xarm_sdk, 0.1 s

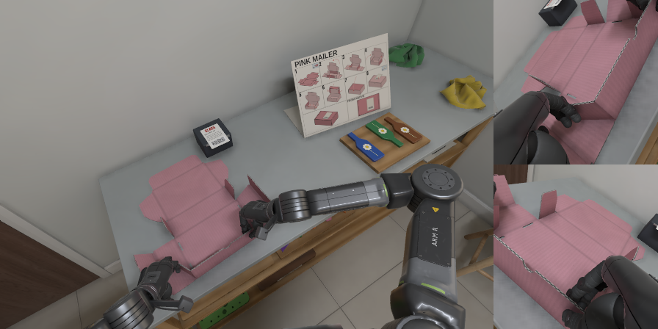R 479 -137 805, -8 24 -97, 95 32 0, 0, tips 17 38 124, 25 52 126, 6 49 122, -10 42 56, -22 42 51. L 461 117 805, 0 0 -100, -89 45 0, 65, tips 15 -7 124, 24 -86 125, 6 -88 125, -10 -41 65, -21 -39 59. Base. Camera 164 -11 1561, 56 -26 -78, -50 -86 -8
right.set_servo_cartesian([478.8, -137.0, 805.4, 179.8, -14.9, 109.0])
right.set_gripper_position(0)
right.move_thumb(17.1, 37.7, 123.7)
right.move_index(25.4, 52.4, 126.3)
right.move_middle(5.7, 48.5, 121.9)
right.move_ring(-10.0, 42.3, 56.0)
right.move_little(-22.0, 41.9, 50.6)
left.set_servo_cartesian([460.7, 117.2, 804.9, 179.9, 0.2, -116.9])
left.set_gripper_position(577)
left.move_thumb(14.6, -6.7, 124.4)
left.move_index(23.7, -85.8, 125.4)
left.move_middle(6.1, -87.9, 125.3)
left.move_ring(-9.5, -40.6, 64.8)
left.move_little(-21.4, -39.3, 58.6)
base.move(0.0, 0.0, 0.0)

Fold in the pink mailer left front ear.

right.set_servo_cartesian([477.5, -136.6, 797.7, 180.3, -14.7, 109.1])
right.move_thumb(17.4, 57.2, 116.2)
right.move_index(20.6, 38.4, 120.3)
right.move_middle(5.5, 45.8, 120.4)
right.move_ring(-10.4, 41.8, 56.7)
right.move_little(-21.3, 41.1, 50.9)
left.set_servo_cartesian([469.1, 94.4, 804.9, 179.9, 0.2, -107.4])
left.set_gripper_position(561)
left.move_thumb(14.6, -8.7, 124.4)
left.move_index(23.7, -84.8, 125.4)
left.move_middle(6.1, -84.9, 125.3)
left.move_ring(-9.5, -40.5, 66.4)
left.move_little(-21.6, -39.5, 59.1)
base.move(0.1, 0.0, 0.0)
